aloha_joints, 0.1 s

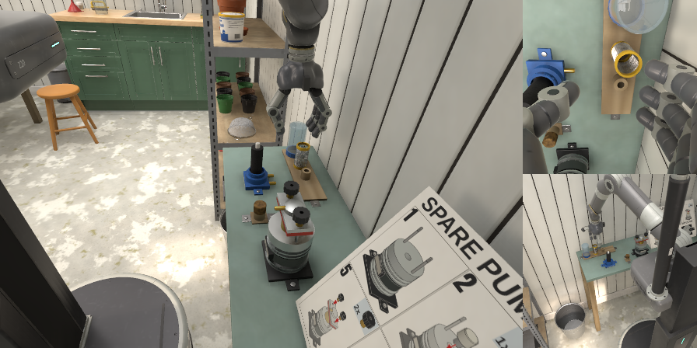R joints -24 53 -12 91 3 39 1, 659 159 152, 8 -1 -100, 99 -9 8, 66, tips 0 -46 176, 30 44 179, 0 43 178, -30 44 179. Torso joints 925. Base. Camera 394 -486 481, 21 78 -59, 97 -22 6
[-0.416, 0.921, -0.201, 1.580, 0.059, 0.685, 0.021, 0.43, 0.000, -0.046, 0.176, 0.030, 0.044, 0.179, 0.000, 0.043, 0.178, -0.030, 0.044, 0.179, 0.925, 0.000, 0.000, 0.000]

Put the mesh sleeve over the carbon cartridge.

[-0.409, 0.977, -0.202, 1.474, 0.046, 0.733, 0.017, 0.43, 0.000, -0.046, 0.176, 0.030, 0.044, 0.178, 0.000, 0.044, 0.179, -0.030, 0.044, 0.178, 0.925, 0.000, 0.000, 0.000]
